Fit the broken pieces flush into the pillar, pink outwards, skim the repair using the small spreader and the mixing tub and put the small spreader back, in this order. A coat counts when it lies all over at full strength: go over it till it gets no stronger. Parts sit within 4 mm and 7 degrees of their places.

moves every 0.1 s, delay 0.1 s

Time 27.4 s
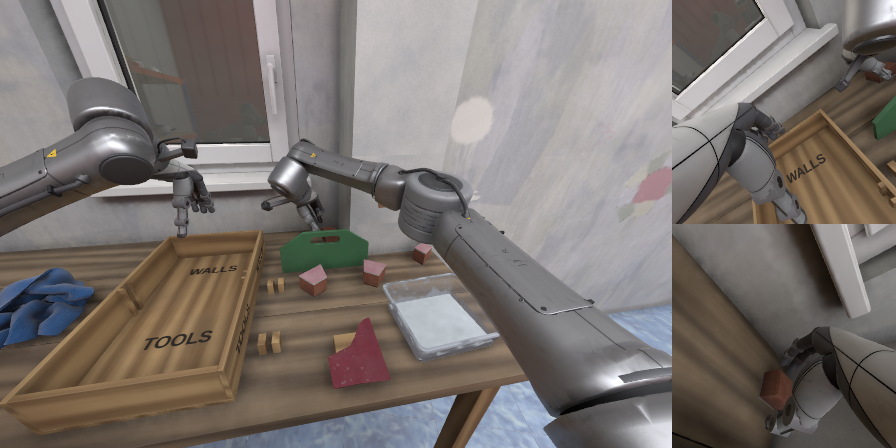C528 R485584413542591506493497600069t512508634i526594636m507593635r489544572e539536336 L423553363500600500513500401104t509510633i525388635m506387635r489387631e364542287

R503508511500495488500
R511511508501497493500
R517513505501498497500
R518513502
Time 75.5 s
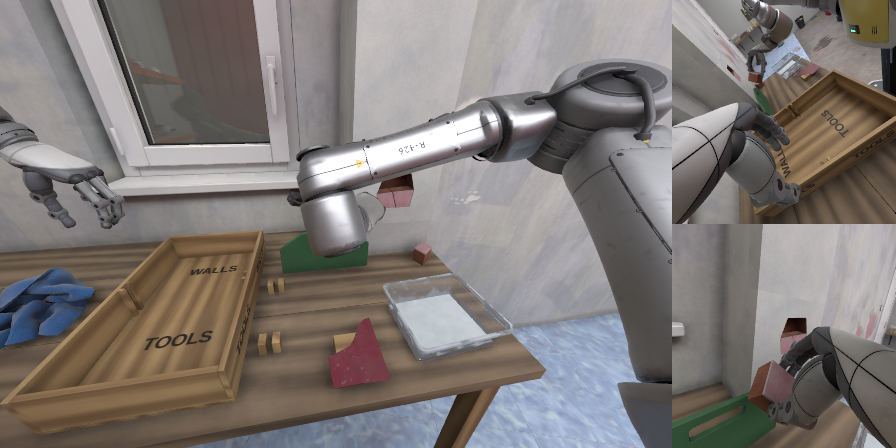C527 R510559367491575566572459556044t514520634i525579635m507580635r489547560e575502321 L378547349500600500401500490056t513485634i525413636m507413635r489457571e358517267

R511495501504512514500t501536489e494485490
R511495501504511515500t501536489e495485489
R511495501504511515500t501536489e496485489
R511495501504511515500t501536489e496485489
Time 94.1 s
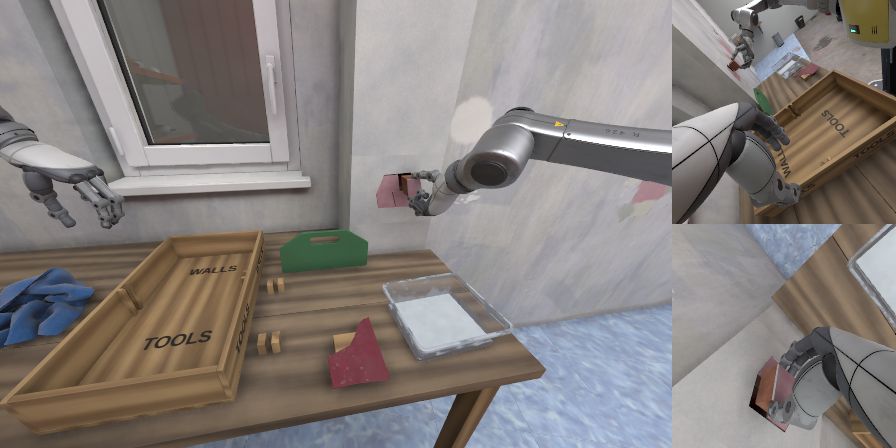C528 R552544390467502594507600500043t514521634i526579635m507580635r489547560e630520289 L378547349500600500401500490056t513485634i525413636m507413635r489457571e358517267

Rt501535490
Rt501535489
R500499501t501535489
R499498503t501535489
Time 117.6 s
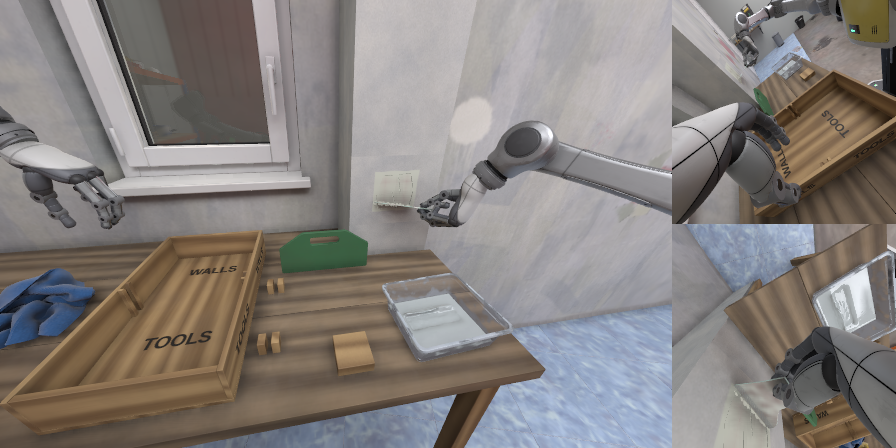C527 R557556382440532573497591458000t518544633i527557635m509556636r489546561e635535289 L378547349500600500401500490056t513485634i525413636m507413635r489457571e358517267

R498478511t491529486
R498474507t491529486m497490495
R500468503t492530485
R500465499t492531485
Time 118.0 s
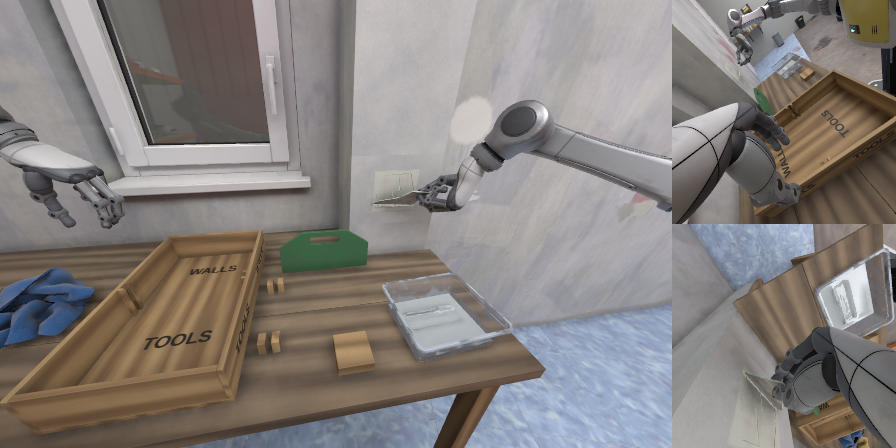C527 R557547387440533573497590457000t517543633i527557635m509556635r489546561e631532294 L378547349500600500401500490056t513485634i525413636m507413635r489457571e358517267

R500464499t492530485m497489494
R499465499t492530485m498488494
R499465500t492530485m498488493
R500465500t492530485m499488493
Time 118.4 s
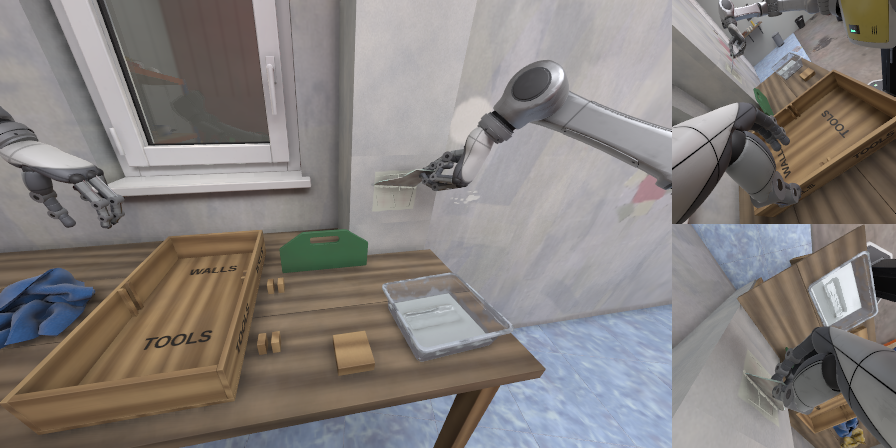C527 R557533387440533573497590457000t517543633i527557635m508556635r489546561e628528297 L378547349500600500401500490056t513485634i525413636m507413635r489457571e358517267

R500466498t492530485m498489494
R501471491t492531485m499488494
R502477483t492530485m498489494
R504489474t492530485
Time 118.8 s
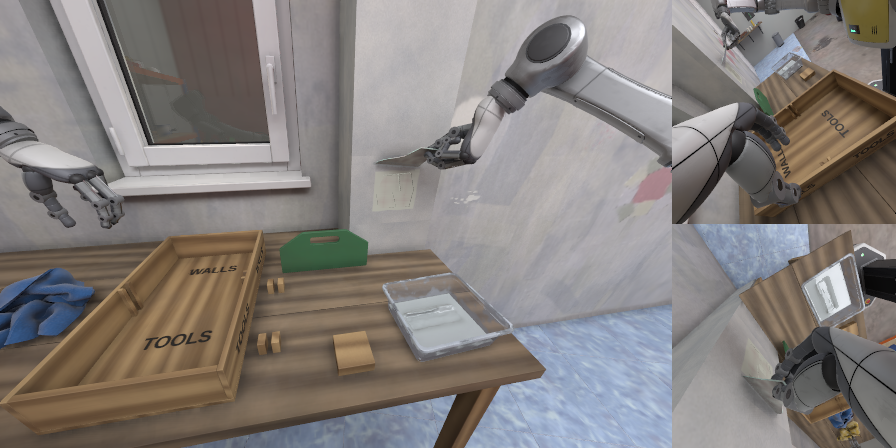C527 R557520385440532573497590457000t517543633i527557635m508556635r489546561e625524299 L378547349500600500401500490056t513485634i525413636m507413635r489457571e358517267

R505502467t491529485
R506516464t491529486m498487493
R506526465t491528486
R506530465t491528486m499486492e522504463
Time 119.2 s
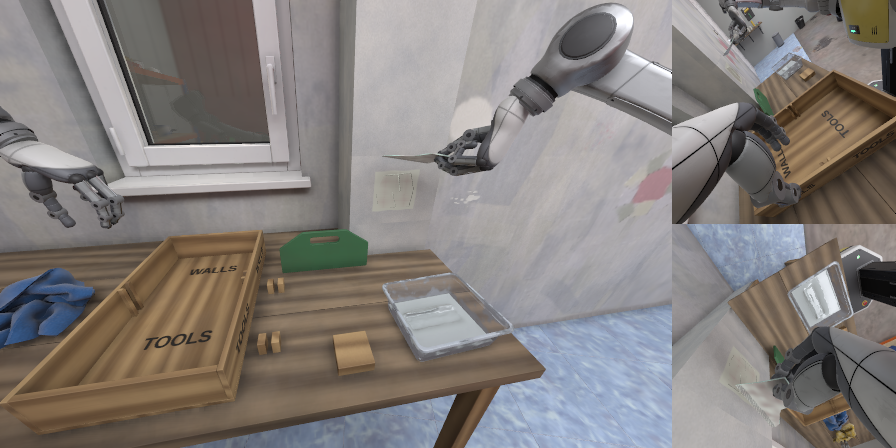C527 R559523371440532574497591458000t518544633i527557635m506557636r489546561e631524289 L378547349500600500401500490056t513485634i525413636m507413635r489457571e358517267

R506529466t491528486m499485491
R505524471t491528486m498486492
R503518478t491528486m496490495
R502510488t491528486m497488494
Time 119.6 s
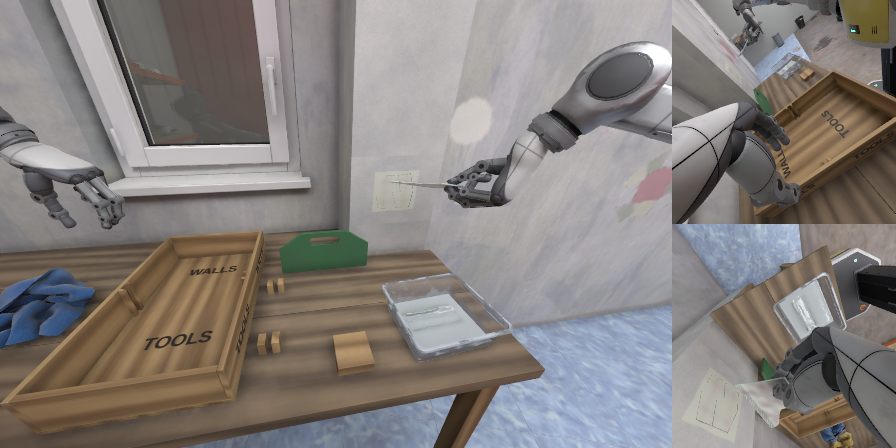C527 R560535359440531574497591459000t518544633i527557635m507557636r489546561e639525273 L378547349500600500401500490056t513485634i525413636m507413635r489457571e358517267

Rt491528486m500485491
Rt491528486
Rt491528486m500484490
R498499498t491528486i496487494m502483490
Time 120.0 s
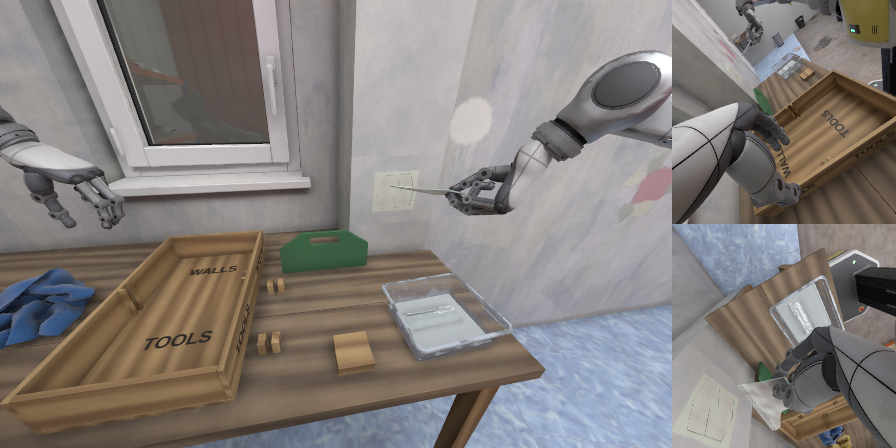C527 R561537357440532573497591458000t518544633i527557635m503556635r489546561e640525270 L378547349500600500401500490056t513485634i525413636m507413635r489457571e358517267

R493502492499504499500t491528486
R486506486498509497500t491528486m500485492
R478510479497513496500t491528486m500486492
R472512475496516495500t491528486
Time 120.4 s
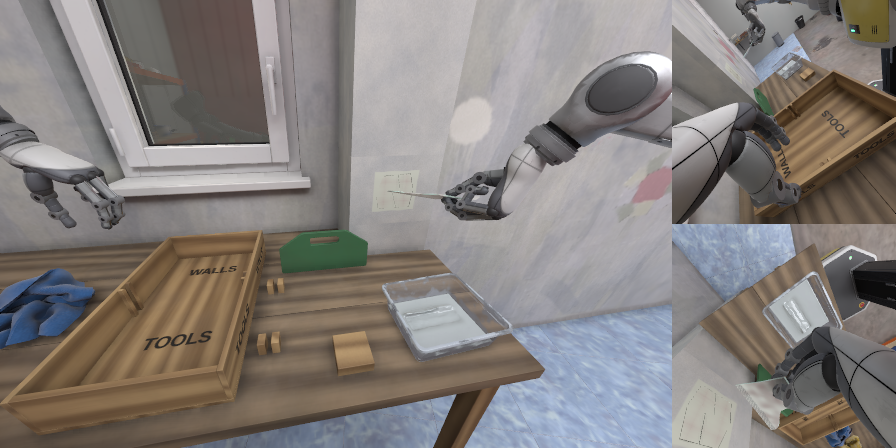C527 R557539354447535577496590456000t518544633i527557635m506556635r489546561e640525271 L378547349500600500401500490056t513485634i525413636m507413635r489457571e358517267

R470513473496518495500t491528486i495487494m500485491
R470513473496518495500t491528486m501483490
R470513473496518495500t491528486i496486493
R470514473496518495500t491528486i496484492m500486492e468485544
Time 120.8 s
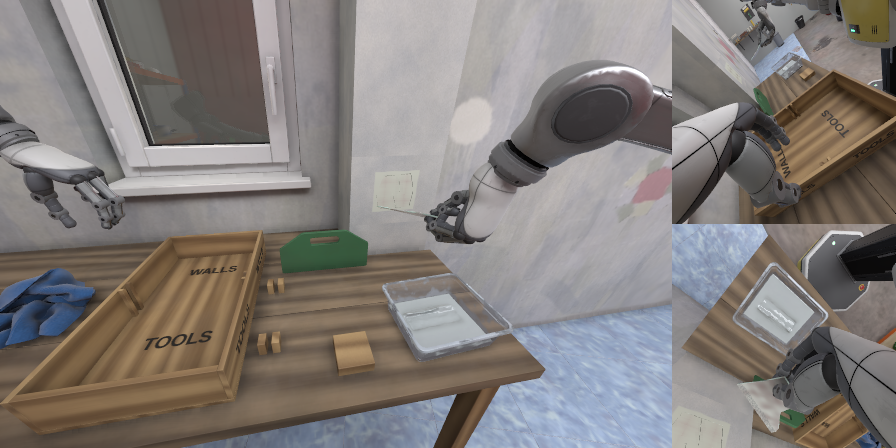C527 R545545343472542586491588454000t518544633i525558635m507555635r489546561e635522282 L378547349500600500401500490056t513485634i525413636m507413635r489457571e358517267

R470514473496519495500t491528486i496485493m498489494e462482545
R471514473497519495500t491528486m499487492e454481545
R472516474498519495500t491528486i497483492m502484490e448481543
R472518475498519496500t491528487m501485491
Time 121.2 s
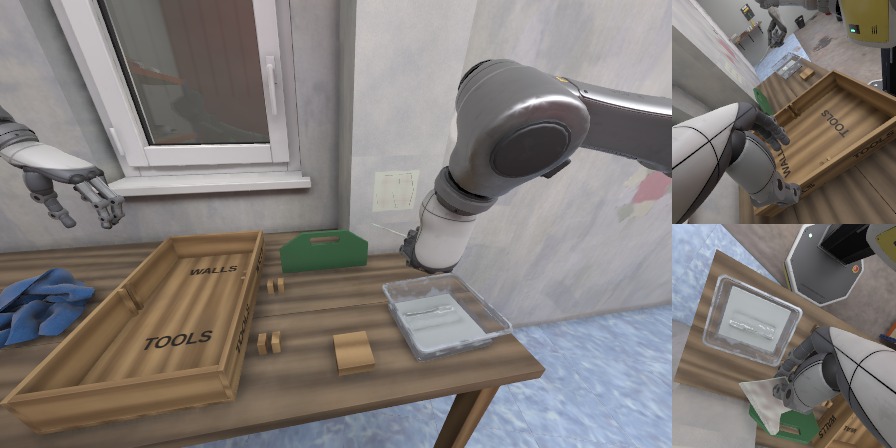C527 R533552333499547588484587453000t518544633i524558635m504555635r489546561e619515301 L378547349500600500401500490056t513485634i525413636m507413635r489457571e358517267

R472519476498519496500t491528486i498482491
R473521477498518496500t491528486i499481491m499490494
R474522477498518496500t491528486i498483492m498492496
R475522477498519496500t492529486i495491496m497488494
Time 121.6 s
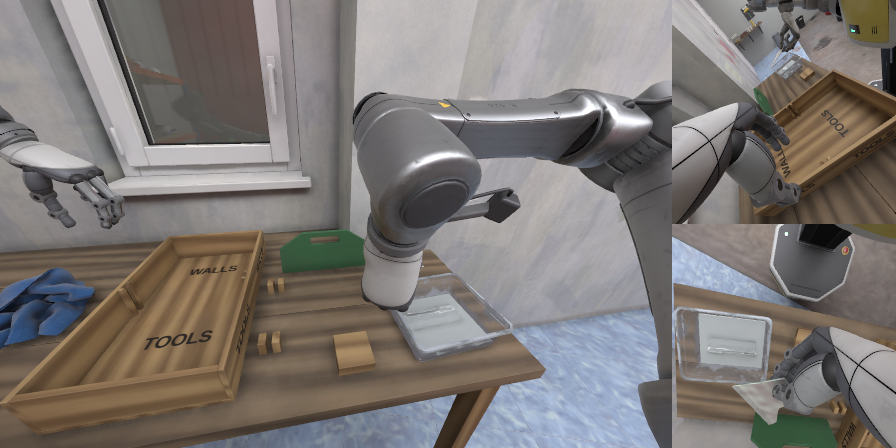C527 R522560323526548584478588457000t517543633i528555634m507557636r489546561e593507317 L378547349500600500401500490056t513485634i525413636m507413635r489457571e358517267

R474522478499519495500t492529486i495492497m499485492e434491515
R475523478500518495500t492529486i496490496e436486506
R475523478500518495500t491528486i496486494m499485491e438491502
R475522478500518496500t491528486i496485493m501484490e441495499
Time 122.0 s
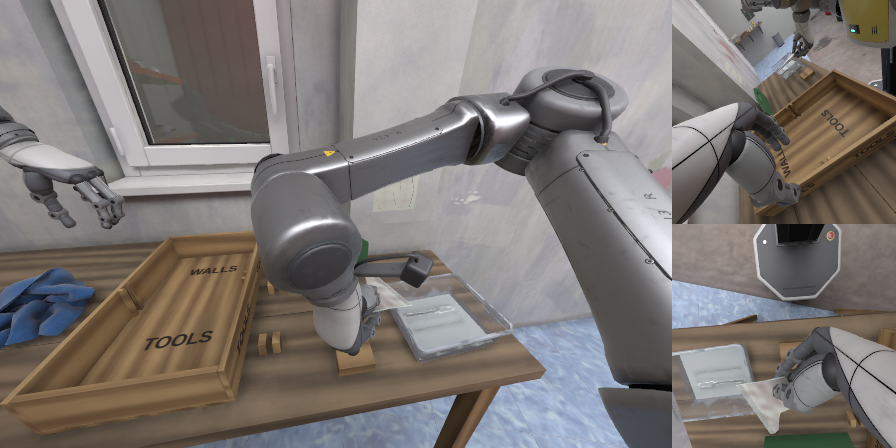C527 R512571313552545572474589463000t518544633i526558635m504555635r489546561e565503324 L378547349500600500401500490056t513485634i525413636m507413635r489457571e359517267

R476522480500518496500t491528486m500486491e444496494
R478521482501516496500t491528486m498490494
R484521486501512497500t491528486i497485493m499488493
R490521490500508498500t491528486
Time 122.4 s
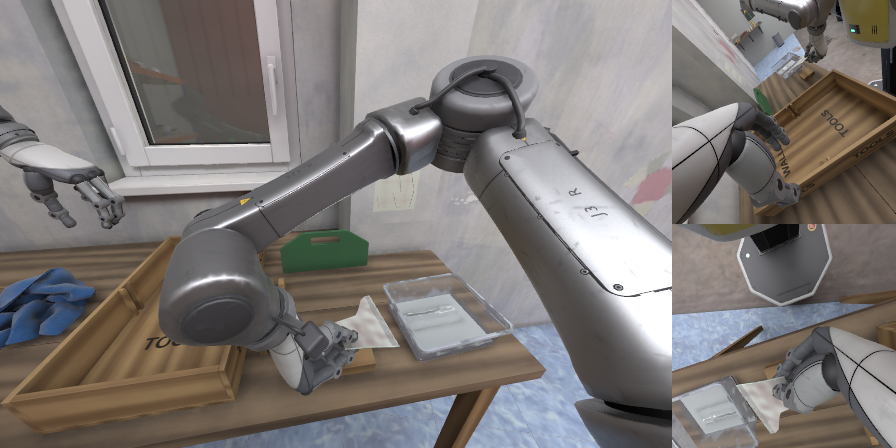C527 R502580305572539557473592471000t518544633i525557635m507556635r489546561e540501323 L379547349500600500401500490056t513485634i525413636m507413635r489457571e359517267

R496521495t491528486m498488494
R499519497t491528486i496487494
R501515499499500503500t491528486i495488494
R501510499498500505500t491528487m496489494
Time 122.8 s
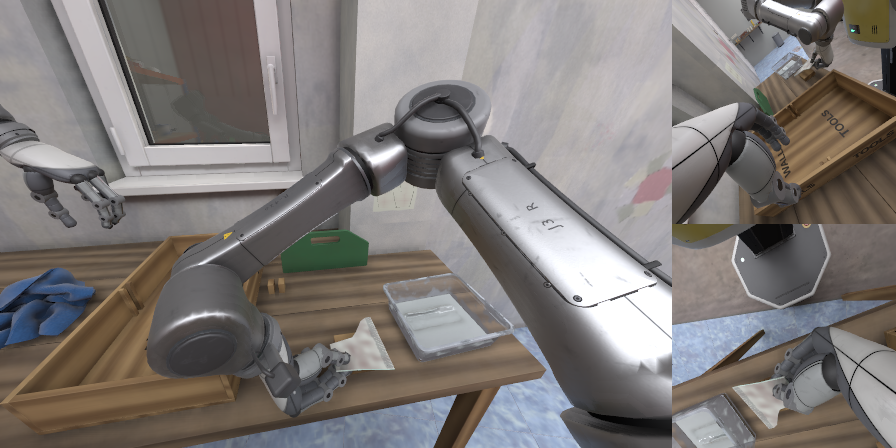C527 R500589303576539553472592472000t518544633i527556635m510557636r489546561e531507324 L379547349500600500401500490056t513485634i525413636m507413635r489457571e359517267

R501506499497501507500t491528486
R501503499497501507500t491528486i497485493m497488493
R501502499496500507500t491527487m499485492
R501502499496500508500t491527487
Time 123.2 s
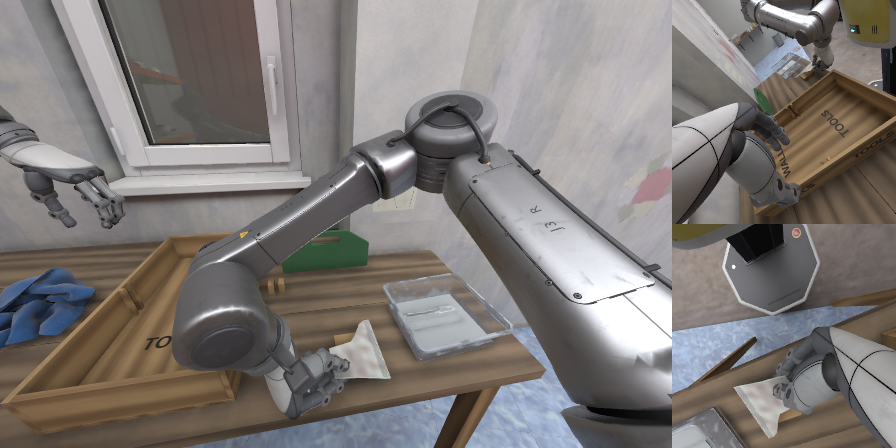C527 R500592303572548550464588469000t518545632i526558635m507557636r489546561e535509326 L379547349500600500401500490056t513485634i525413636m507413635r489457571e359517267

R501502499497501508500t491527487i496486494m499484491
R501502499497501507500t491528487m503481488
R501503499496501507500t491527487i495485493m502482489
R501503500496501507500t491527487i495484493m499486492
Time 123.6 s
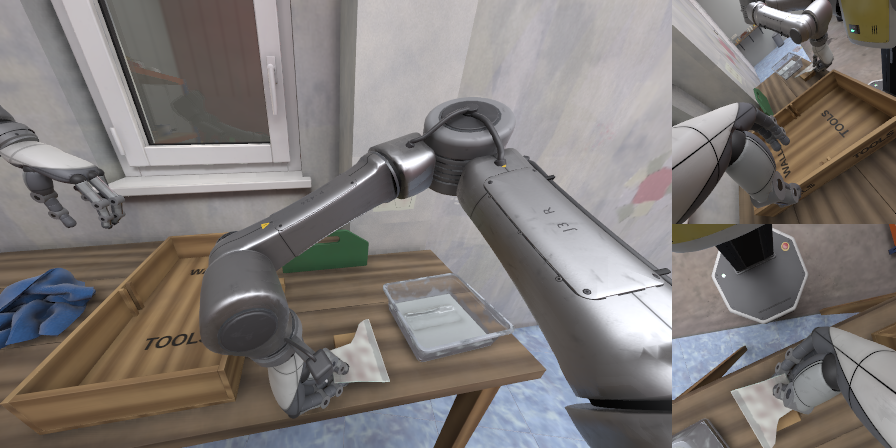C527 R500593303567558547454582465000t518545632i527558635m506556635r489546561e542510328 L379547349500600500401500490056t513485634i525413636m507413635r489457571e359517267

R501502500496501507500t491527487
R501502499497501507500t491527487i496483492m498487492
Rt491527487m496489494
Rt491527487
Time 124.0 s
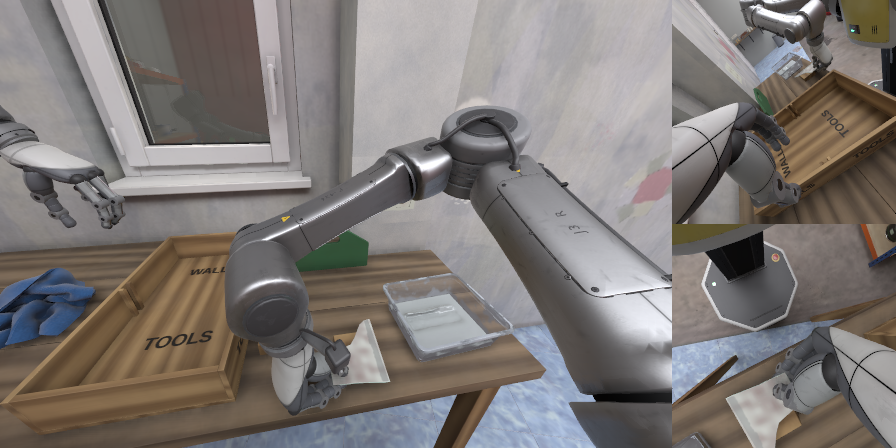C527 R499595302562565544446576463000t518544632i526559635m510556636r489546561e549513330 L379547349500600500401500490056t513485634i525413636m507413635r489457571e358517267

R500501499499500501500t491527487i495484493m497488493
Rt491527487m498485491
R502500499500500500500t491527487i496483492
Rt491527488i497481492m497487492
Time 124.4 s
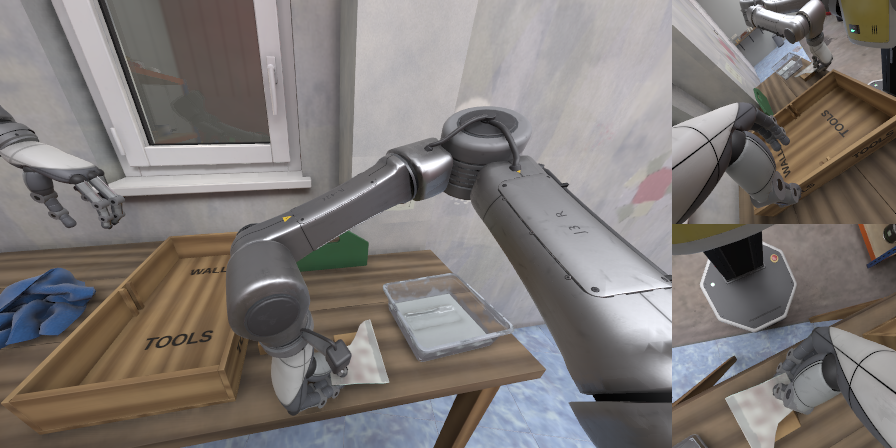C527 R499595303562566544446576463000t518545632i525559635m508557636r489546561e550513330 L378547349500600500401500490056t513485634i525413636m507413635r489457571e359517267

Rt491527488i496482492m498485491
Rt491527487i494485493m498484490
R501500500t492527487m498485491
Rt495526488i497483492m496488492
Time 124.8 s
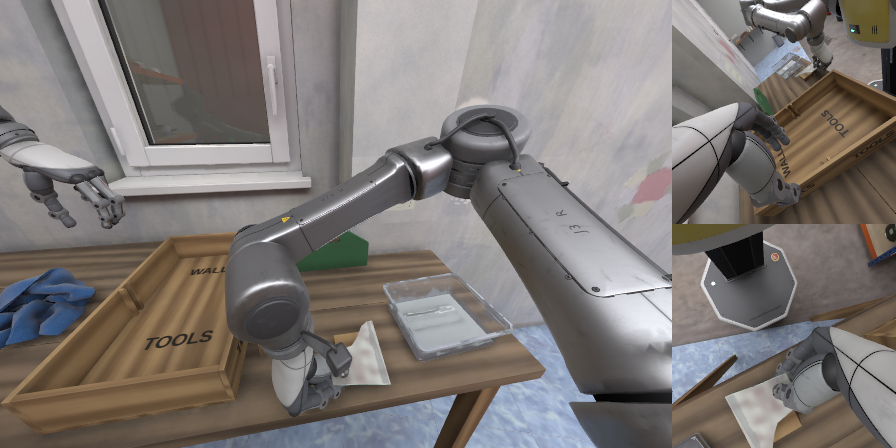C527 R499595302562565544447576463000t518544633i525559635m510556636r489546561e549512330 L379547349500600500401500490056t513485634i525413636m507413635r489457571e359517267

Rt495512495i498492497m498494497
Rt500499500i499500500m502499500
Ri499500500m502500500
Rt500499500i499500500m501500499
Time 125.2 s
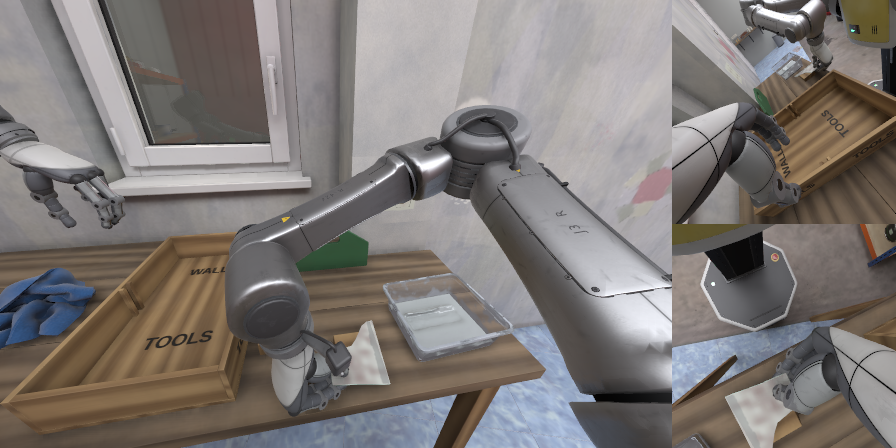C527 R499595302562565544447576463000t517543633i526561636m509558637r489546561e549513330 L378547349500600500401500490056t513485634i525413636m507413635r489457571e359517267

Ri499500500m501501499
Rt500499500i499501499m501501499
Rt499495500i499505499m500505499r500499501
Rt498488501i500510499m499512499r500498505
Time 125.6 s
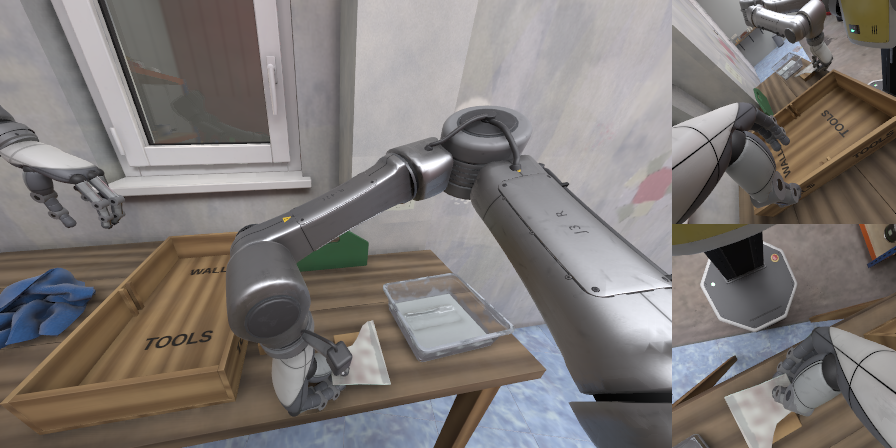C527 R499595302562565544446576463003t517542633i525562635m510560636r489546561e549513330 L379547349500600500401500490056t513485634i525413636m507413635r489457571e359517267

Rt497484501i500513500m499517499r500497507
Rt498490501i501507500m498510499r500498507
Rt499496501m498503500r500499506
Rt500501501i500499501
